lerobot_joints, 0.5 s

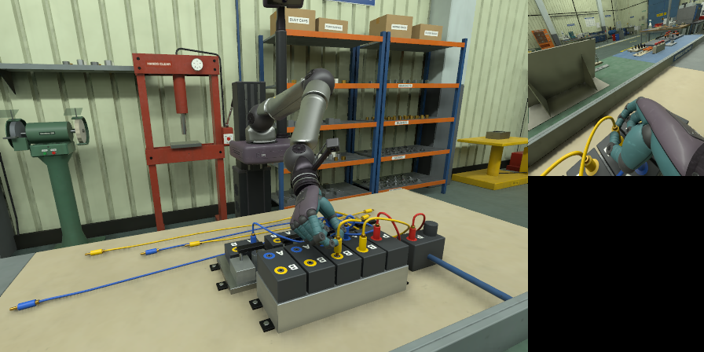R joints -14 71 -46 74 138 21 -40, 801 -133 950, 62 35 -70, 52 -85 4, 1, tips 20 37 106, 18 60 109, 7 45 63, -10 43 55, -22 42 51. Torso joints 744. Base. Camera 1193 -436 1212, -90 35 -25, 37 93 -3
{"j1.pos": -13.8, "j2.pos": 71.2, "j3.pos": -45.7, "j4.pos": 73.6, "j5.pos": 137.9, "j6.pos": 20.8, "j7.pos": -40.1, "grip.pos": 1, "thumb_x.pos": 19.9, "thumb_y.pos": 36.8, "thumb_z.pos": 106.2, "index_x.pos": 18.0, "index_y.pos": 59.8, "index_z.pos": 108.7, "middle_x.pos": 6.6, "middle_y.pos": 45.4, "middle_z.pos": 62.8, "ring_x.pos": -10.1, "ring_y.pos": 43.5, "ring_z.pos": 55.3, "little_x.pos": -21.8, "little_y.pos": 41.6, "little_z.pos": 50.7, "t1.pos": 744.2, "forward.pos": 0.0, "left.pos": 0.0, "turn_left.pos": 0.0}

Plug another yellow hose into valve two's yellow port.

{"j1.pos": -14.4, "j2.pos": 72.9, "j3.pos": -46.5, "j4.pos": 73.7, "j5.pos": 140.4, "j6.pos": 21.6, "j7.pos": -41.0, "grip.pos": 0, "thumb_x.pos": 22.9, "thumb_y.pos": 65.8, "thumb_z.pos": 81.3, "index_x.pos": 26.2, "index_y.pos": 29.1, "index_z.pos": 82.5, "middle_x.pos": 6.6, "middle_y.pos": 45.4, "middle_z.pos": 62.8, "ring_x.pos": -10.3, "ring_y.pos": 43.7, "ring_z.pos": 55.0, "little_x.pos": -21.3, "little_y.pos": 41.5, "little_z.pos": 51.0, "t1.pos": 744.0, "forward.pos": 0.1, "left.pos": 0.1, "turn_left.pos": 0.0}
